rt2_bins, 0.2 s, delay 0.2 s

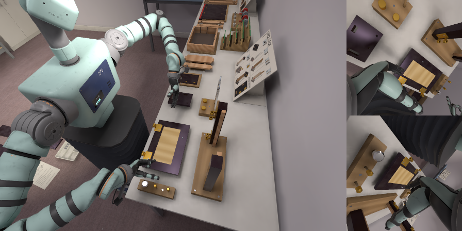R 351 -202 159, 86 29 -42, -47 77 -43, 60, tips 13 -11 103, 13 88 104, 5 37 62. L 329 131 188, -7 -97 -21, -13 -20 97, 81, tips 13 10 103, 18 -89 104, 3 -90 105. Base. Camera 516 -396 795, -20 58 -79, 96 26 -6

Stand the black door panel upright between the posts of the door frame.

0 125 121 121 138 136 128 123 128 137 129 128 121 129 128 128 128 130 128 113 137 132 133 53 128 120 129 128 136 129 128 135 128 128 128 128
